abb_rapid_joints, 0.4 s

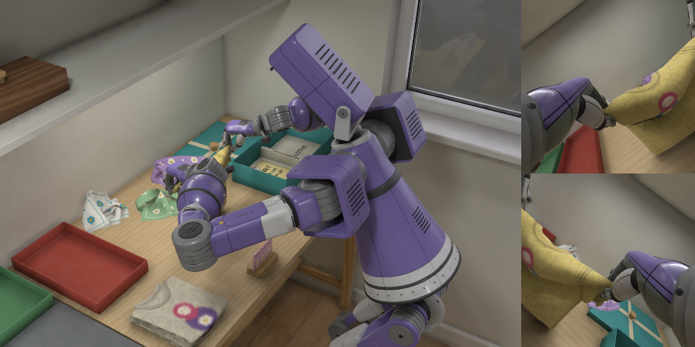R joints 91 54 -71 124 25 -64 65, 560 -127 211, 38 8 -92, 90 19 39, 0, tips 16 39 125, 22 53 126, 3 46 125, -12 47 121. L joints 98 55 -79 124 26 -62 68, 561 129 211, 37 -8 -92, -90 20 -38, 0, tips 15 -37 125, 21 -53 126, 4 -50 126, -13 -47 121. Torso joints 423. Base. Camera -459 1295 1281, 44 -70 -55, -85 -53 0
T_ROB_R: MoveAbsJ [90.6,54.0,-70.5,124.1,24.7,-64.2,64.5], vmax, fine, tool0;
T_ROB_R: g_MoveTo 0.0;
T_ROB_R: Set_thumb [15.6,39.2,125.4];
T_ROB_R: Set_index [22.5,52.9,126.4];
T_ROB_R: Set_middle [3.0,45.9,125.2];
T_ROB_R: Set_ring [-12.5,46.6,121.5];
T_ROB_L: MoveAbsJ [97.7,55.5,-78.6,123.8,25.5,-61.7,68.1], vmax, fine, tool0;
T_ROB_L: g_MoveTo 0.0;
T_ROB_L: Set_thumb [14.7,-36.9,125.5];
T_ROB_L: Set_index [21.0,-52.8,126.4];
T_ROB_L: Set_middle [4.2,-49.8,126.1];
T_ROB_L: Set_ring [-12.6,-47.2,121.3];
Set_torso [423.2];
Set_base [0.0,0.0,0.0];

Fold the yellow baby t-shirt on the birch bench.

T_ROB_R: MoveAbsJ [98.6,51.8,-67.9,118.4,27.7,-61.2,61.5], vmax, fine, tool0;
T_ROB_R: Set_thumb [19.1,75.7,106.6];
T_ROB_R: Set_index [18.4,29.7,115.4];
T_ROB_R: Set_middle [5.6,36.7,119.8];
T_ROB_L: MoveAbsJ [105.2,53.3,-75.9,118.1,28.1,-58.7,65.2], vmax, fine, tool0;
T_ROB_L: Set_thumb [19.2,-73.7,107.7];
T_ROB_L: Set_index [18.9,-28.9,115.4];
T_ROB_L: Set_middle [4.7,-39.6,120.2];
T_ROB_L: Set_ring [-12.6,-47.1,121.3];
Set_base [0.1,-0.1,0.0];
